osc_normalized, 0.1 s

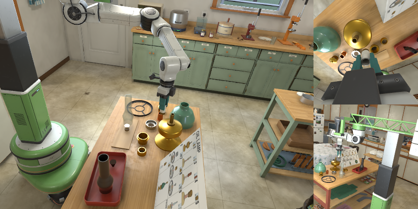R 821 -238 253, -1 0 -100, -40 -92 0, 26. Base. Camera 783 -1097 840, 0 83 -56, 99 6 9

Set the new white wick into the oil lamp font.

[0.096, 0.018, 0.011, 0.000, 0.000, 0.000, 0.57, 0.000, 0.000, 0.000]
